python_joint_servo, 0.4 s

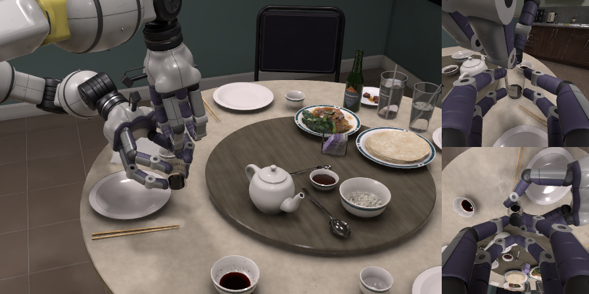R joints 128 6 -123 69 -52 78 122, 815 -44 1006, 14 -2 -99, -30 95 -6, 22, tips 28 -24 234, 29 24 234, -29 9 233, -29 -10 233. L joints 52 30 -51 114 -135 46 -73, 785 -53 913, 58 -76 -30, -80 -60 0, 38, tips 30 30 233, 29 -33 234, -29 -33 234, -29 32 233. Torso joints 469. Camera 776 -1160 1683, 10 84 -54, 99 -12 0
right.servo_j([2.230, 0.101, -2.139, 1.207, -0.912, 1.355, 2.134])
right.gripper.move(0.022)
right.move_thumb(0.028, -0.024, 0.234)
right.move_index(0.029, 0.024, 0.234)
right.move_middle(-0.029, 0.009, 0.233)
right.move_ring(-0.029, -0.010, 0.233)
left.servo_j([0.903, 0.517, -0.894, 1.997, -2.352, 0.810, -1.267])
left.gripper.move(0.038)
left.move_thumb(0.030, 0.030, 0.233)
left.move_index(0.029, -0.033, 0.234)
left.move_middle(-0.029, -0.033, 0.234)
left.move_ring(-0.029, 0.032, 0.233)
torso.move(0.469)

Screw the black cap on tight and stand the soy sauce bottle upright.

right.servo_j([2.241, 0.088, -2.164, 1.203, -0.898, 1.354, 2.263])
right.gripper.move(0.007)
right.move_thumb(0.029, -0.004, 0.226)
right.move_index(0.030, -0.005, 0.222)
right.move_middle(-0.029, -0.018, 0.220)
right.move_ring(-0.029, 0.016, 0.220)
left.servo_j([0.899, 0.515, -0.891, 2.002, -2.368, 0.815, -1.256])
left.gripper.move(0.023)
left.move_thumb(0.029, 0.014, 0.227)
left.move_index(0.029, -0.003, 0.223)
left.move_middle(-0.029, -0.003, 0.223)
left.move_ring(-0.029, 0.004, 0.223)
